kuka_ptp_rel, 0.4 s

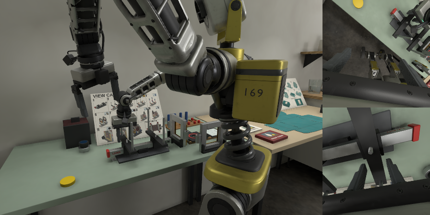R joints 89 -5 -119 63 -86 65 -83, 498 38 78, 13 -6 -99, 46 89 0, 46. L joints 5 130 -1 130 -46 57 27, 322 275 321, 13 -23 -97, -1 -97 23, 110. Torso joints 467. Base. Camera -161 613 450, 58 -78 -24, -80 -60 -1

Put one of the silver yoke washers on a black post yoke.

R: PTP_REL {A1 3.72, A2 1.36, A3 1.65, A4 3.96, A5 1.30, A6 2.38, A7 2.02}
L: PTP_REL {A1 0.05, A2 0.00, A3 -0.04, A4 0.03, A5 -0.01, A6 -0.01, A7 0.00}
